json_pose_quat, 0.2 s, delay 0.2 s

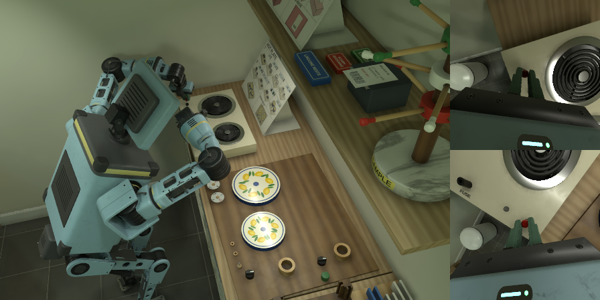R 481 51 107, 29 19 -94, 52 -85 -1, 14. L 558 373 109, 23 24 -94, 73 -68 1, 13. Base. Camera 4 -1264 1420, 29 65 -70, 88 -46 -6
{"right": {"position": [0.481, 0.051, 0.107], "rotation": [0.051, -0.948, -0.266, -0.168], "gripper": 0.014}, "left": {"position": [0.558, 0.373, 0.109], "rotation": [0.065, -0.904, -0.392, -0.158], "gripper": 0.013}, "base": [0.000, 0.000, 0.000]}

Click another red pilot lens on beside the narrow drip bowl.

{"right": {"position": [0.480, 0.051, 0.100], "gripper": 0.000}, "left": {"position": [0.558, 0.372, 0.105], "rotation": [0.066, -0.903, -0.392, -0.162], "gripper": 0.000}}
